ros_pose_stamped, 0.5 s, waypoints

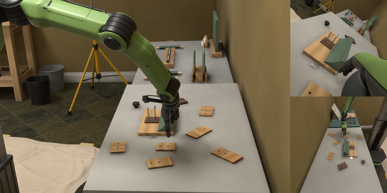R 246 -608 89, 0 -3 -100, 100 7 0, 96, tips 15 -10 124, 24 102 126, 6 104 125, -10 41 66. Base. Camera -1132 -796 771, 91 18 -37, 17 -98 -5
pose: {position: {x: 0.2462, y: -0.6080, z: 0.0888}, orientation: {x: 0.682, y: 0.731, z: -0.011, w: 0.012}}
gripper: {position: 0.0960}
thumb: {thumb_x: 0.0152, thumb_y: -0.0097, thumb_z: 0.1235}
index: {index_x: 0.0237, index_y: 0.1021, index_z: 0.1255}
middle: {middle_x: 0.0064, middle_y: 0.1040, middle_z: 0.1252}
ring: {ring_x: -0.0101, ring_y: 0.0405, ring_z: 0.0659}
base: {forward: 0.0000, left: 0.0000, turn_left: 0.000}

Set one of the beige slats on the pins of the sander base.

pose: {position: {x: 0.2432, y: -0.6024, z: 0.0888}, orientation: {x: 0.685, y: 0.728, z: 0.000, w: 0.001}}
gripper: {position: 0.0711}
thumb: {thumb_x: 0.0153, thumb_y: 0.0067, thumb_z: 0.1244}
index: {index_x: 0.0237, index_y: 0.0899, index_z: 0.1256}
middle: {middle_x: 0.0063, middle_y: 0.0901, middle_z: 0.1252}
ring: {ring_x: -0.0101, ring_y: 0.0405, ring_z: 0.0660}
